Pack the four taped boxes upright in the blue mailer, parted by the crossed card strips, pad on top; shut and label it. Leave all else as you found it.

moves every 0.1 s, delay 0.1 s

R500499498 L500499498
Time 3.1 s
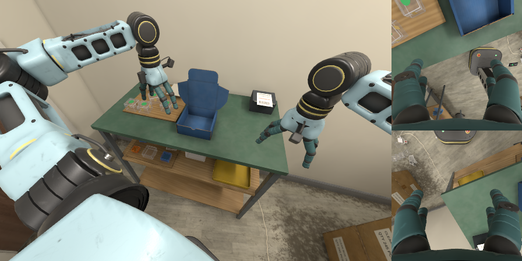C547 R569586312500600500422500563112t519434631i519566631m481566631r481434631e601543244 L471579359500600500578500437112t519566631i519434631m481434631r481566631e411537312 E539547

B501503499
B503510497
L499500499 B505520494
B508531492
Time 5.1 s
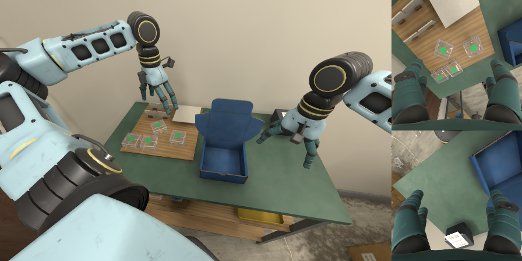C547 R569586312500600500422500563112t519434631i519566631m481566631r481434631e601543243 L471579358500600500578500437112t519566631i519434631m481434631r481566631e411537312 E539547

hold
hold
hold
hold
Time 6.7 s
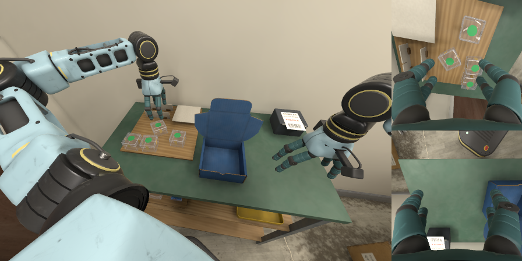C547 R579590300500600500401500514112t519434631i519566631m481566631r481434631e612547231 L467591362500600499491499400066t519541631i519459632m481459632r481541632e409540311 E539547

L495515503501538500500t500505500i500495499m500495499r500505499
L495515502501538500500
L495515502501538500500
L494515502500538500500
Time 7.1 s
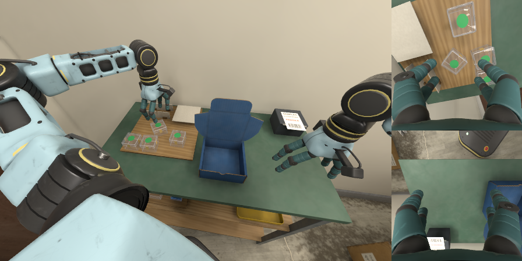C547 R579590299500600500401500514112t519434631i519566631m481566631r481434631e612547231 L465597363500600500449500414074t519545631i519456631m481456631r481544631e409540311 E539547

L494516503500538500500
L494515503500539500500
L495515503500537500500
L497510501500526500500
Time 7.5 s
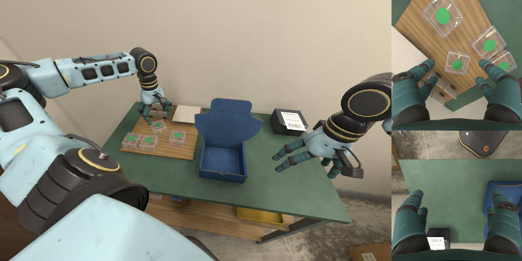C547 R579590299500600500401500514112t519434631i519566631m481566631r481434631e612547231 L463602365500600500418500443075t519546631i519455631m481455631r481545631e409541311 E539547

L499505500501514500500
hold
hold
hold
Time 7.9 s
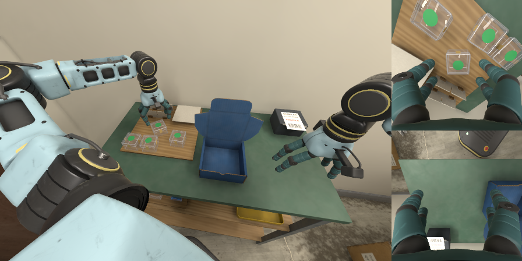C547 R579590299500600500401500514112t519434631i519566631m481566631r481434631e612547231 L463604365500600500411500454075t519546631i519455631m481455631r481545631e409541311 E539547

hold
hold
R500499498 L499499498
R500499497 L499498497
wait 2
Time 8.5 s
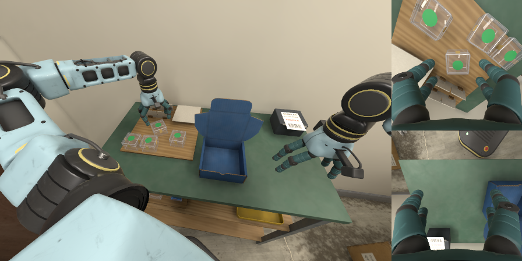C547 R579590299500600500401500514112t519434631i519566631m481566631r481434631e612547231 L463604365500600500411500454075t519546631i519455631m481455631r481545631e409540311 E539547

hold
hold
L515500488500513500500
L531501478500525500500
L543502469500535500500
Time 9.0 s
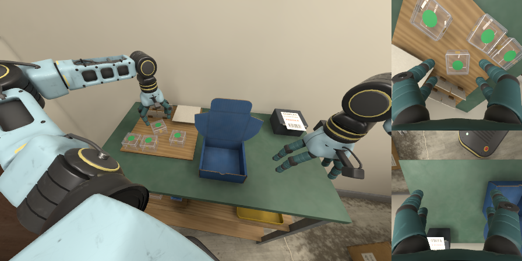C547 R579590299500600500401500514112t519434631i519566631m481566631r481434631e612547231 L465604363500600500408500460075t519546631i519455631m481455631r481545631e409542311 E539547

L547502467500538500500
L547503466500539500500
L544502468500537500500
L531501477500526500500
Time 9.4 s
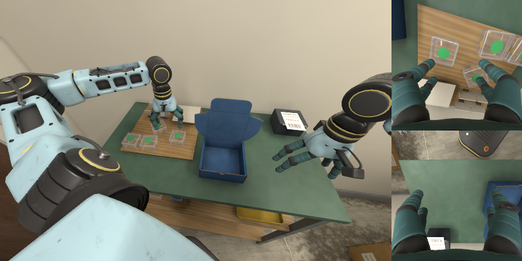C547 R579590299500600500401500514112t519434631i519566631m481566631r481434631e612547231 L478605355500600500400500496075t519546631i519455631m481455631r481545631e412550316 E539547

L517500487
hold
hold
hold
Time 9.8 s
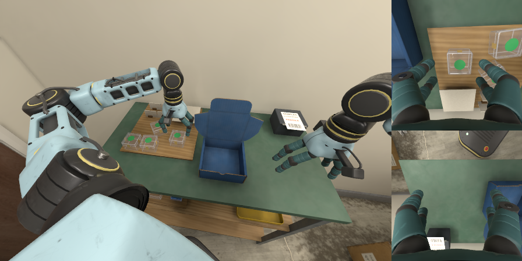C547 R579590299500600500401500514112t519434631i519566631m481566631r481434631e611547231 L486605349500600500402500519075t519546631i519454631m481454631r481545631e416560320 E539547

hold
L497509502
L495519504500498500500
L494526505
L496526503
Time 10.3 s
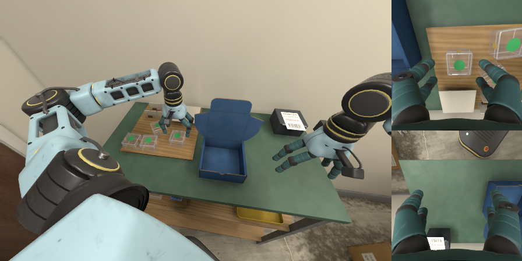C547 R579590299500600500401500514112t519434631i519566631m481566631r481434631e612547231 L485609350500600500402500518075t519546631i519454631m481454631r481545631e415559319 E539547

L498522500
L499518499
L500512498
hold
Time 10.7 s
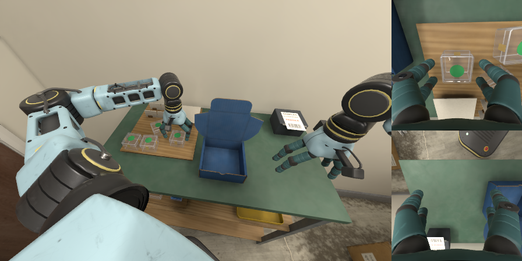C547 R579590299500600500401500514112t519434631i519566631m481566631r481434631e612547231 L484616351500600500402500518075t519546631i519454631m481454631r481545631e415560319 E539547

L500501499
Lt500495500i500506500m500506500r500494500
hold
Lt500495500
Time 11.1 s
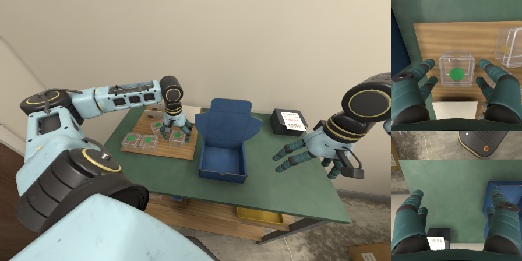C547 R579590299500600500401500514112t519434631i519566631m481566631r481434631e612547231 L484617351500600500402500518073t519545631i519455631m481455631r481545631e415560319 E539547

Lt500495500i500505500m500505500r500495500
Lt500495500i500505500m500505500r500495500
Lt500495500i500505500m500505500r500495500
Lt500499500i500501500m500501500r500499500
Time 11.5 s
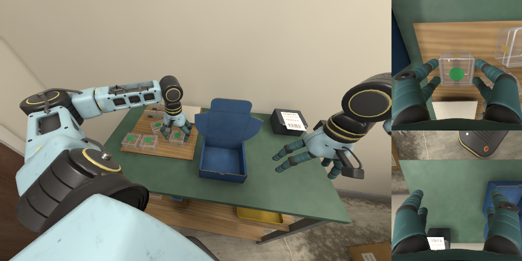C547 R579590299500600500401500514112t519434631i519566631m481566631r481434631e612547231 L484617351500600500402500518060t519538631i519462631m481462631r481538631e415560319 E539547

Lt500497500i500506500m500506500r500494500
Lt500493499i500512499m500512499r500489499
Lt500491499i500515498m500515498r500485498
Lt500491499
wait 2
L500477498
L501457497500501500500
L508451489500508500500
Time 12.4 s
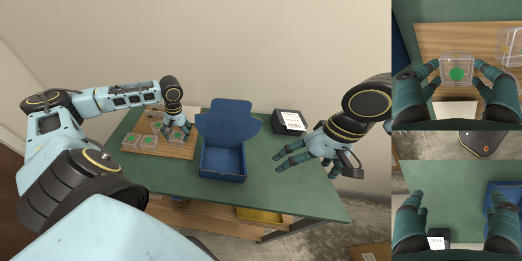C547 R579590299500600500401500514112t519434631i519566631m481566631r481434631e612547231 L484616351500600500402500518057t519537631i519463631m481463631r481537631e415560319 E539547

L517461478500517500500
L527477467500528500500
L535489459500535500500e530530517
L539496455500539500500e534524519
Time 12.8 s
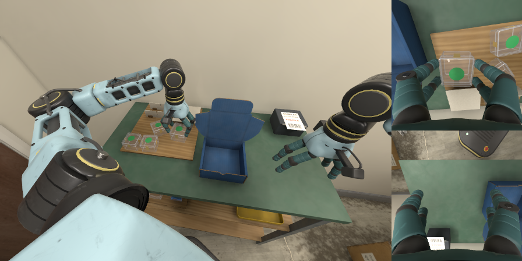C547 R579590299500600500401500514112t519434631i519566631m481566631r481434631e612547231 L490602344500600500407500537057t519537631i519463631m481463631r481537631e420566323 E539547

L542499455500540500500e536517520
L544500460500540500500e543508522
L547500466499540500500e547504522
L551500475499540500500e552498522
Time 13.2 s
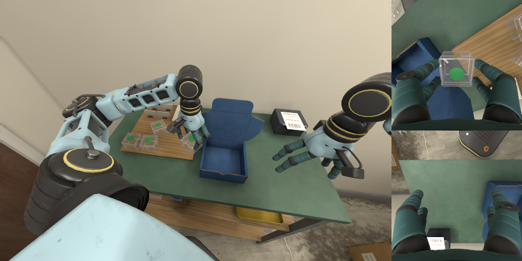C547 R579590299500600500401500514112t519434631i519566631m481566631r481434631e611547231 L504602330500600501433499574057t519537631i519463631m481463631r481537631e434570330 E539547

L555499482499540500500e556492520
L558500489500540499500e557486517
L560499493500541499500e558484513
L560500495500541499500e558487508
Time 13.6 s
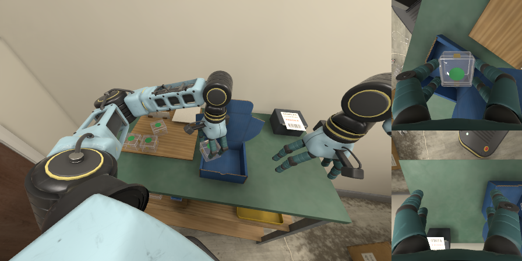C547 R579590299500600500401500514112t519434631i519566631m481566631r481434631e611547231 L520602325499600500468500595057t519537631i519463631m481463631r481537631e447568335 E539547

L558499496500538499500e555485504
L541500497500527499500e537486502
Re500498500 Le518491501
L507500499
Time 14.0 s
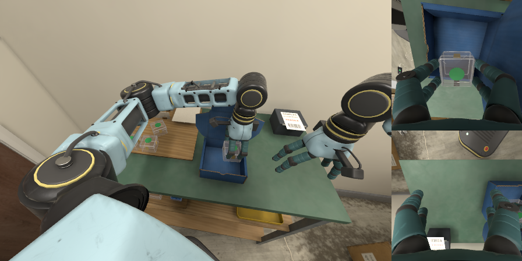C547 R578590299500600500401500514112t519434631i519566631m481566631r481434631e611547231 L539602324499600500513500599057t519537631i519463631m481463631r481537631e466562337 E539547

L501499500
hold
L500499500500500499500
hold
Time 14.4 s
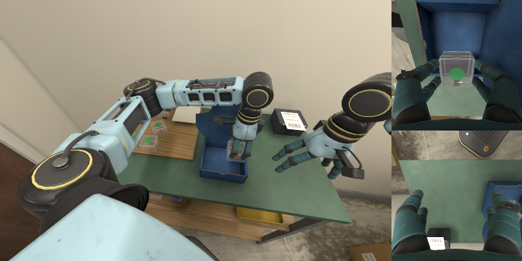C547 R578590299500600500401500514112t519434631i519566631m481566631r481434631e611546231 L540602324500600500515500599057t519537631i519463631m481463631r481537631e467562337 E539547

hold
R500499499 L497511500500501500500
L495523502
L495534502500501500500
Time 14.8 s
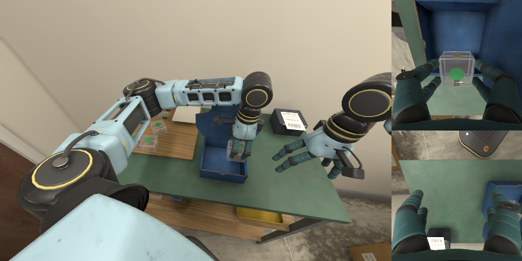C547 R578590299500600500401500514112t519434631i519566631m481566631r481434631e611546231 L540604324500600500515500599057t519537631i519463631m481463631r481537631e465563337 E539547

L497537502
L498533500
L499527499t500494499i500510499m500510499r500489499
L500516499t500498500i500503500m500503500r500496500
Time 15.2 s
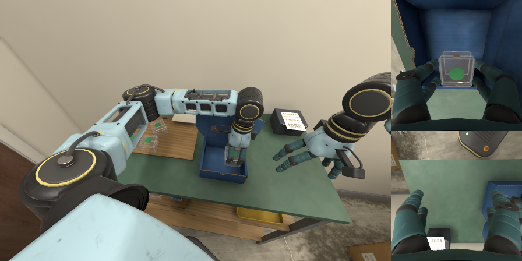C547 R579590299500600500401500514112t519434631i519566631m481566631r481434631e611546231 L539615325500600499516501599057t519537631i519463631m481463631r481537631e464568336 E539547

Lt500501500i500499500m500499500r500501500
Lt500503500i500497500m500497500r500503500
Lt500504500i500496500m500496500r500504500
hold
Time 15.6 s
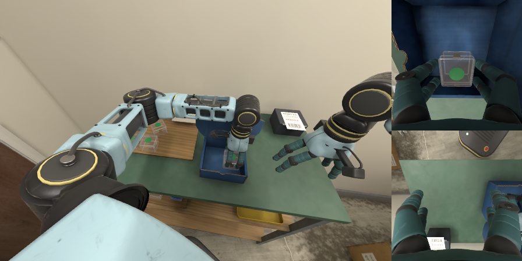C547 R579590299500600500401500514112t519434631i519566631m481566631r481434631e611546231 L539618325500600500516500599062t519539631i519461631m481461631r481539631e463569336 E539547

hold
hold
L499499499502500500500
L499498498507500499500
L499496496514500498500
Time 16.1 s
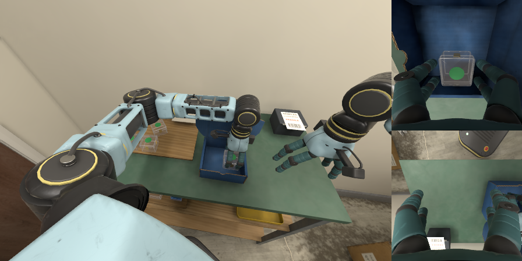C547 R579590299500600500401500514112t519434631i519566631m481566631r481434631e611546231 L539618325500600501516499599067t519541631i519459631m481459631r481541631e463568336 E539547

L499495495519500497500
L499495496522500496500t500495500i500505500m500505500r500495500
L500495500522500496500
L501495504522500496500t500495500i500505500m500505500r500495500
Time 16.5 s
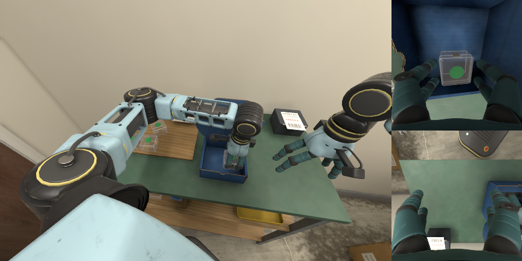C547 R579590299500600500401500514112t519434631i519566631m481566631r481434631e611546231 L539617325503598522516478596062t519539631i519460631m481460631r481539631e465567336 E539547

L501496508520500497500t500495500i500505500m500505500r500495500
L502497510517500497500t500498500
L502498511512500498500t500494499i500509499m500509499r500491499
L501499511507500499500t500498500i500503500m500503500r500497500
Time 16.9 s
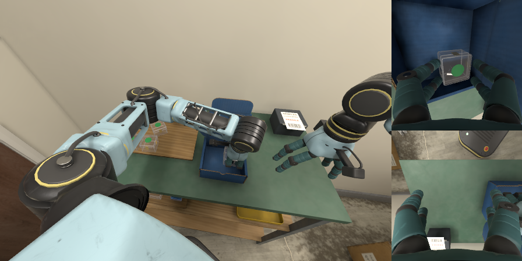C547 R579590299500600500401500514112t519434631i519566631m481566631r481434631e611546231 L539616328507591541515459590053t519534631i519465631m481465631r481535631e466567336 E539547

Li500500501m500500501r500501500
Lt500502500i500498500m500498500r500503500
Lt500501500r500502500
L500499500
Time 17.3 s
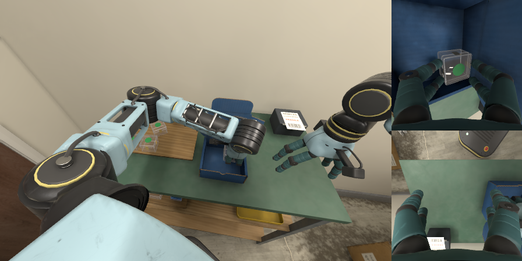C547 R579590299500600500401500514112t519434631i519566631m481566631r481434631e611546231 L540616331508588546514453587049t519532631i519468631m481468631r481532631e466566336 E539547

hold
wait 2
L500500500
hold
hold
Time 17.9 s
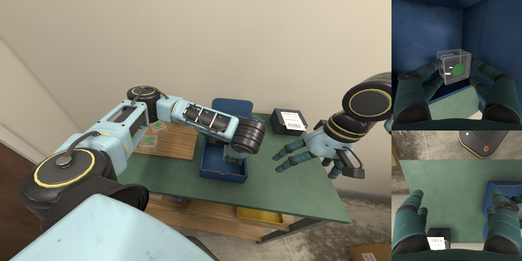C547 R579590299500600500401500514112t519434631i519566631m481566631r481434631e611546231 L540616331508588546514453587050t519533631i519467631m481467631r481533631e466566337 E539547

hold
hold
hold
L497482490493500501500
L492467481485500502500t500506500i500494500m500494500r500506500
